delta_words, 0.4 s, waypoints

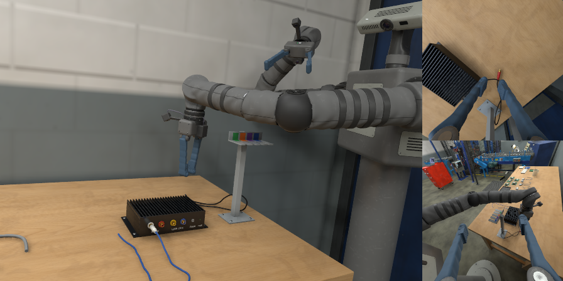R 241 -87 1119, -41 50 -76, -88 -1 47, 124. L -50 268 1031, -4 100 2, 47 0 88, 27. Camera 384, 1 16 99, 100 -9 0

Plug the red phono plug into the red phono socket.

R right 0 tipaway 0 L right 4 down 6 away 25 tipnear 1 tipright 2
